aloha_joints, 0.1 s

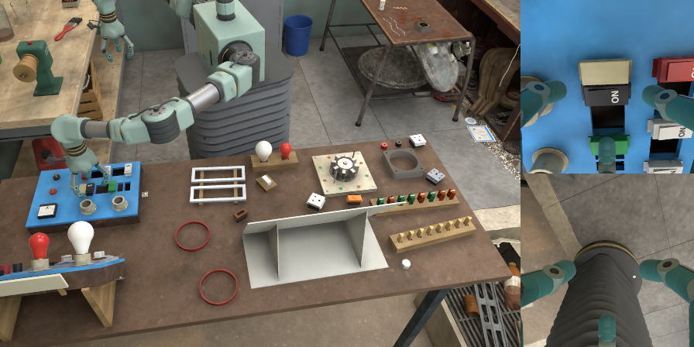R joints 108 60 -93 122 -116 119 -1, 392 -291 1003, -2 -1 -100, -91 -40 2, 66, tips 0 -41 147, 36 20 147, -35 20 147. L joints 92 32 -99 66 -117 101 -75, 615 260 883, -1 1 -100, 22 -98 -1, 71, tips 0 44 146, 44 -25 148, -31 -18 147. Torso joints 319. Base. Camera 477 1308 1903, -28 -62 -73, -91 40 1
[1.608, 0.564, -1.729, 1.154, -2.034, 1.762, -1.317, 0.50, 0.000, 0.044, 0.146, 0.044, -0.025, 0.148, -0.031, -0.018, 0.147, 1.889, 1.050, -1.628, 2.135, -2.016, 2.078, -0.025, 0.47, 0.000, -0.041, 0.147, 0.036, 0.020, 0.147, -0.035, 0.020, 0.147, 0.319, 0.000, 0.000, 0.000]

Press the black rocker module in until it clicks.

[1.689, 0.708, -1.716, 1.450, -2.050, 1.838, -1.290, 0.55, 0.000, 0.042, 0.147, 0.045, -0.026, 0.147, -0.036, -0.021, 0.147, 1.891, 1.056, -1.625, 2.145, -2.016, 2.078, -0.021, 0.47, 0.000, -0.041, 0.147, 0.036, 0.021, 0.147, -0.036, 0.020, 0.147, 0.320, 0.000, 0.000, 0.000]
